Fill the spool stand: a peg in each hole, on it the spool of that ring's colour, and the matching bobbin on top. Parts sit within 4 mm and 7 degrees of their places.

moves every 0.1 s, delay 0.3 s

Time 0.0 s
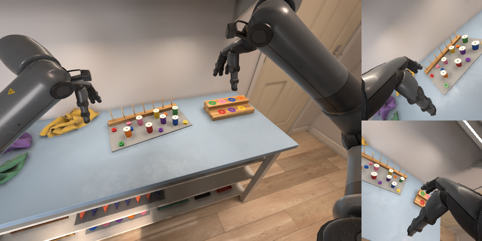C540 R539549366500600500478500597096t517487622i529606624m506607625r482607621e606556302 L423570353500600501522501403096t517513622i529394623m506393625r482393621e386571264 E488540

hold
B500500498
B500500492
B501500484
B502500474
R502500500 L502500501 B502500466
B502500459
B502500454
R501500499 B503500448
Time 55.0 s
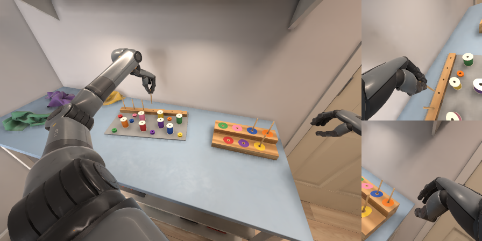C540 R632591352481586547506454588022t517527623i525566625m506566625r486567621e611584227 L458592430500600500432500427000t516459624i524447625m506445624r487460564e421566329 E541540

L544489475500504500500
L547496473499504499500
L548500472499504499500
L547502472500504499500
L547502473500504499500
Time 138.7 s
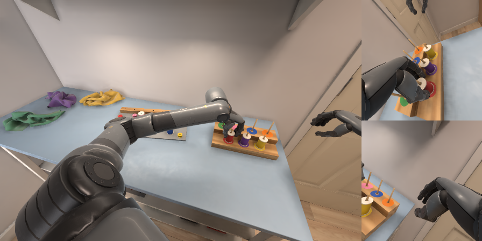C540 R632592352481586547506454588022t517527623i525566625m506566625r486567621e611584227 L560617369500600499405500470040t516482624i526427625m506426625r487459560e451585337 E541540

Lt501500500r500500503
Lr500500502
hold
hold
L500492500
L500483500
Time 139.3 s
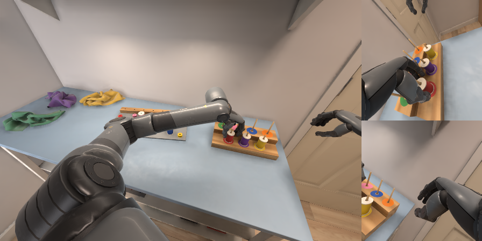C540 R632591352481586547506453588022t517527623i525566625m506566625r486567621e611584227 L560617369500600499405500470045t517484624i526422625m506423625r487460566e451585337 E541540

L499470500
L497460500
L485458500
L471463501
L457476501499499500500e463482495
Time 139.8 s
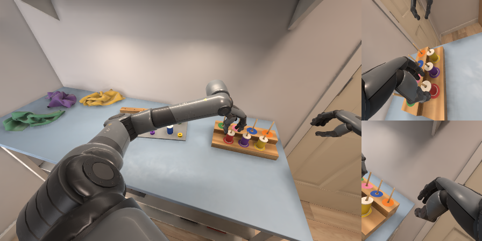C540 R632592352481586547506453588022t517527623i525566625m506566625r486567621e611584227 L558602369501600500405500470045t517484624i526422625m506423625r487460566e452580339 E541540

L449487502499497500500
L446496502499496501500
L446500501500497501500
L446503502500498501500
L446504502500498501500
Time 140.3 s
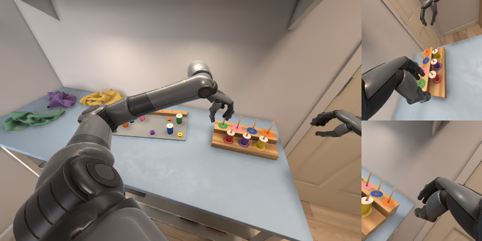C540 R632591352481586547506453588022t517527623i525566625m506566625r486567621e611584227 L537593370501600499406501466045t517484624i526422625m506423625r487460566e432571335 E541540

L447504504499497500500e465502469
L446504506499497500500e472514469
L446504508500497501500
L446504509500497501500
L447504510
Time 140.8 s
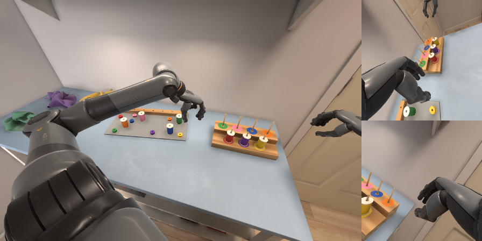C540 R632591352481586547506453588022t517527623i525566625m506566625r486567621e611584227 L508594372501600499408501462045t517484624i526422625m506423625r487460566e411570319 E541540

L446504512500498501500
L446504515500497501500
L447505516499497501500
L448505517500497501500
L449504519500497501500
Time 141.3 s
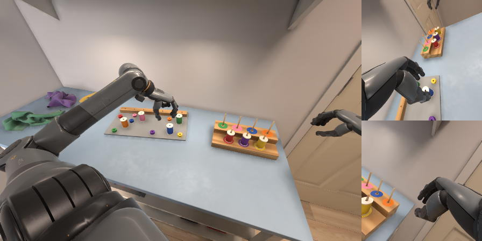C540 R632591352481586547506453588022t517527623i525566625m506566625r486567621e611584227 L476596378501600500410501457045t517484624i526422625m506423625r487460566e403579304 E541540

L449504521500497501500
L451504521500497501500e498497498
L451506522500497501500e498494500
L452507522500497500500
L453511521500497500500
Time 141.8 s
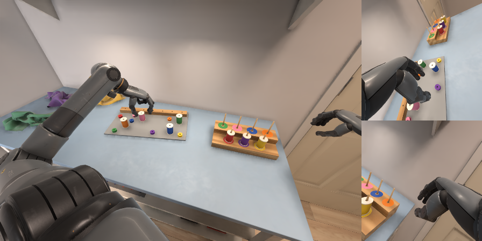C540 R632591352481586547506453588022t517527623i525566625m506566625r486567621e611584227 L451598387500600500412500453045t517484624i526422625m506423625r487460566e401581300 E541540

L455515520500497501500
L463522517
L473526513
L485523507
L495516502
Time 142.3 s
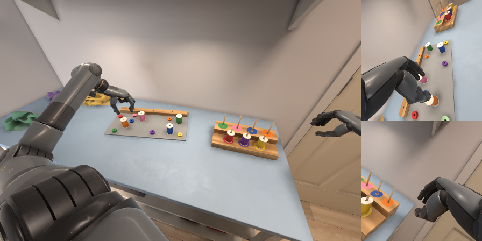C540 R632591352481586547506453588022t517527623i525566625m506566625r486567621e611584227 L427606398501600499414500449045t517484624i526422625m506423625r487460566e403580303 E541540

L499509500
L500504499
hold
hold
hold
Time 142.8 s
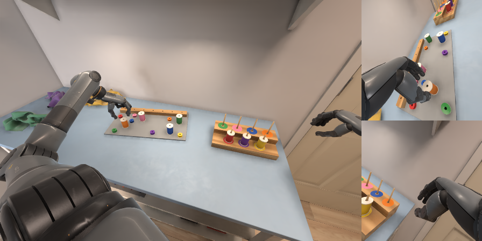C540 R632591352481586547506453588022t517527623i525566625m506566625r486567621e611584227 L423614400500600499414500449045t517484624i526422625m506423625r487460566e403581303 E541540

L501504500
L502509500
L501514500
L500518499
L500516499
L500511500
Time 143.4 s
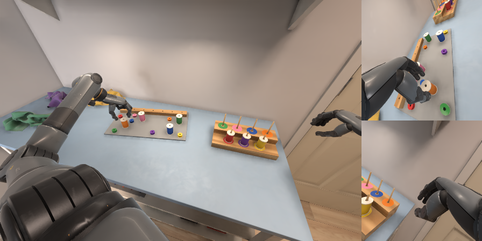C540 R632591352481586547506453588022t517527623i525566625m506566625r486567621e611584227 L423618400500600500414500449045t517484624i526422625m506423625r487460566e404583303 E541540

L500506500
hold
hold
Lt500497500i500503500m500503500
Lt500495500i500505500m500505500
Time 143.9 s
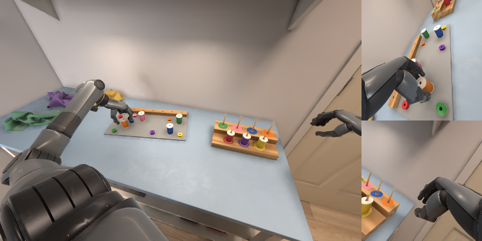C540 R632591352481586547506453588022t517527623i525566625m506566625r486567621e611584227 L423623400500600500414500449045t517484624i526422625m506423625r487460566e405585302 E541540

Lt500495500i499505500m500505500
Lt500495500i499505500m500505500
Lt500496500i499505500m500505500
Lt500496500i499506500m500505500
Lt499500500i499506500m500501500
Lt500499500i500501500m500501500
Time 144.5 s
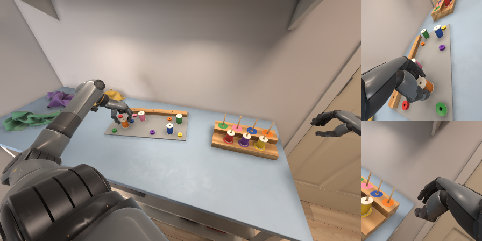C540 R632591352481586547506453588022t517527623i525566625m506566625r486567621e611584227 L423623400500600500414500449032t517478624i526430625m506430625r487460566e405585302 E541540

Lt500494499i500501499m500503499r500500499
Lt501492498i500501499r500500497
L500498500i500503499m500504499
L500492500r500500497
L500485500r500500497e496492500
